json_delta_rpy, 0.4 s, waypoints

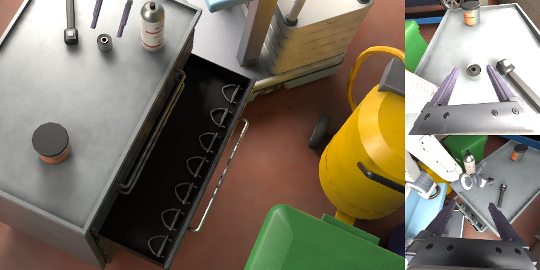R 618 -11 535, -12 73 -67, 99 0 -17, 80. L 688 264 329, 52 63 -57, 77 -64 -1, 68. Camera 857 1172 1999, -18 -29 -94, -93 35 7

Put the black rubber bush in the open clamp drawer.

{"right": {"position": {"x": 0.0, "y": 0.3, "z": 0.0}}, "left": {"position": {"x": 18.3, "y": 20.8, "z": -50.8}}}
